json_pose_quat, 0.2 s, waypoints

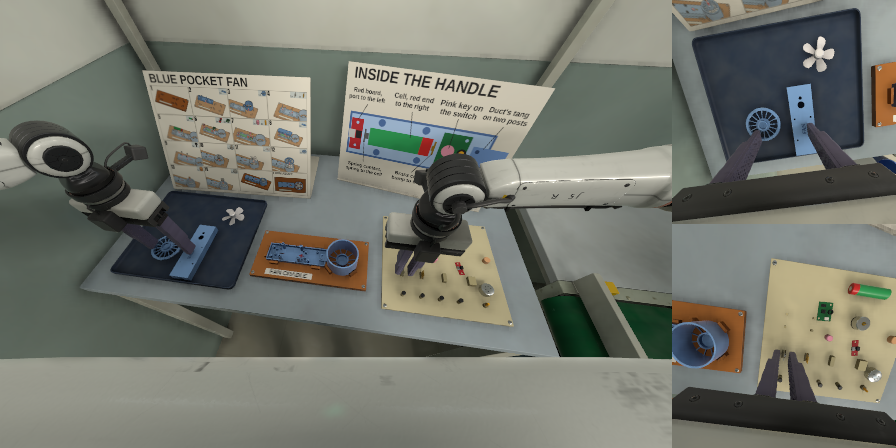R 348 -154 29, 0 -1 -100, -14 -99 1, 16. L 399 383 45, 0 0 -100, -15 -99 0, 84. Base. Head 0 55. Camera 142 0 495, 57 0 -82, 0 -100 0
{"right": {"position": [0.348, -0.154, 0.029], "rotation": [0.003, 0.998, -0.069, -0.002], "gripper": 0.016}, "left": {"position": [0.399, 0.383, 0.045], "rotation": [0.001, 0.997, -0.075, -0.001], "gripper": 0.084}, "base": [0.000, 0.000, 0.000], "head": [0.000, 0.960]}

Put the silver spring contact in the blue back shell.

{"right": {"position": [0.348, -0.153, 0.024]}}
